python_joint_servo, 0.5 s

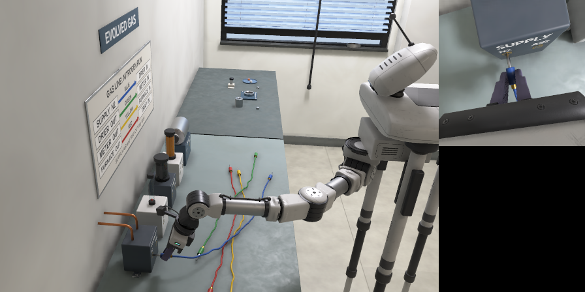R joints -58 94 83 47 -94 -72 12, 903 386 913, 45 -1 -89, -1 -100 0, 14. Torso joints 559. Base. Camera 688 1364 1812, 5 -89 -46, -100 -7 2
arm.servo_j([-1.013, 1.635, 1.451, 0.820, -1.637, -1.250, 0.214])
arm.gripper.move(0.014)
torso.move(0.559)
base.move(0.000, 0.000, 0.000)

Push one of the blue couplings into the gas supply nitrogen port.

arm.servo_j([-0.878, 1.630, 1.427, 0.595, -1.634, -1.240, 0.313])
arm.gripper.move(0.000)
